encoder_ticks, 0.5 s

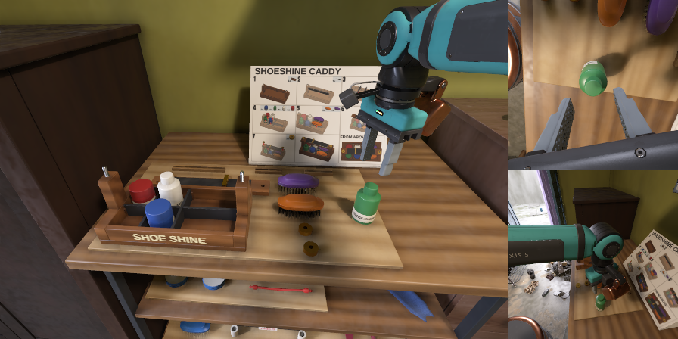R joints -30 3 96 0 81 80, 601 313 964, 0 1 -100, 77 64 0, 48. Camera 98 366 1245, 77 32 -55, 38 -92 -1
1707,2078,3145,2053,2968,2958,48

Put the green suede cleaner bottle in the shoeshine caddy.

1713,2079,3168,2048,2943,2952,48
